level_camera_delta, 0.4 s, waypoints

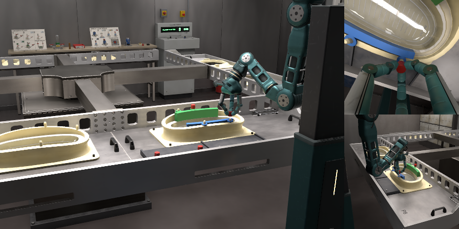R 269 496 1681, 0 100 0, 96 0 29, 14, tips 0 -17 151, 13 8 152, -12 7 151. Base. Camera 1523, 0 29 96, 100 0 0

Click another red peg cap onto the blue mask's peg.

R501520500500500500506t500526484i469480473m531481474 B500500500
